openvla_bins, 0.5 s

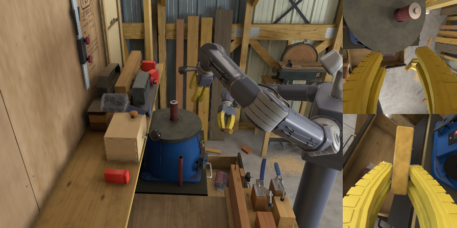R 310 95 1754, -16 90 -41, -89 -31 -33, 22. L 106 -93 1330, -20 55 81, -9 -84 54, 53. Camera 1972, -1 -86 -50

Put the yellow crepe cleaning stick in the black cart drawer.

135 219 120 158 140 104 9 111 130 129 101 123 147 120
